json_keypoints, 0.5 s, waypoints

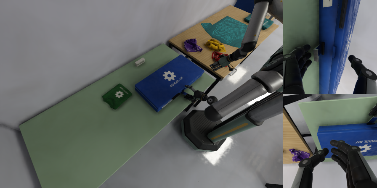R 376 -12 241, 42 0 -91, -2 100 0, 5, tips 0 -12 145, 23 10 146, 0 10 146, -23 10 147. L 392 245 70, 88 2 -47, 47 1 88, 100, tips 0 60 145, 23 -58 147, 0 -58 147, -23 -58 147. Base. Camera 194 1000 1053, 38 -35 -85, -64 -77 3
{"right": {"points": [326.4, -12.8, 350.6, 376.7, -24.7, 241.5, 376.1, 0.2, 241.4], "thumb": [0.0, -12.3, 145.3], "index": [23.0, 10.1, 146.4], "middle": [0.0, 10.4, 146.4], "ring": [-23.0, 9.9, 147.1]}, "left": {"points": [285.7, 243.2, 125.9, 419.7, 245.7, 122.3, 363.4, 245.0, 16.7], "thumb": [0.0, 59.8, 145.4], "index": [23.0, -58.2, 146.8], "middle": [0.0, -57.6, 146.7], "ring": [-23.0, -58.2, 146.7]}, "base": [0.0, 0.0, 0.000]}

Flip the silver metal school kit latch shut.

{"right": {"points": [326.6, -12.8, 350.7, 376.8, -24.8, 241.6, 376.3, 0.4, 241.5], "thumb": [0.0, -11.9, 144.7], "index": [23.0, 10.2, 146.4], "middle": [0.0, 10.5, 146.4], "ring": [-23.0, 9.8, 147.1]}, "left": {"points": [297.8, 244.1, 128.4, 431.8, 246.5, 124.9, 375.6, 245.9, 19.3], "thumb": [0.0, 59.2, 145.4], "index": [23.0, -57.8, 146.8], "middle": [0.0, -58.4, 146.7], "ring": [-23.0, -57.7, 146.7]}, "base": [0.0, -0.1, 0.000]}
